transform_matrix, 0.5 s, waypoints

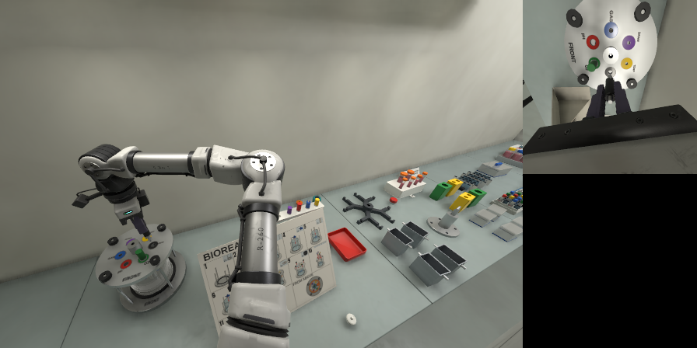R 700 188 278, 0 0 -100, 96 28 0, 17. Base. Camera 253 -30 700, 78 -28 -56, -34 -94 0
matrix: -0.277 0.961 -0.002 0.700 0.961 0.277 0.002 0.188 0.003 -0.002 -1.000 0.278; gripper: 0.017
base: 0.000 0.000 0.000

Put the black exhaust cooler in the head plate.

matrix: -0.275 0.961 -0.003 0.700 0.961 0.275 0.002 0.188 0.003 -0.002 -1.000 0.270; gripper: 0.000
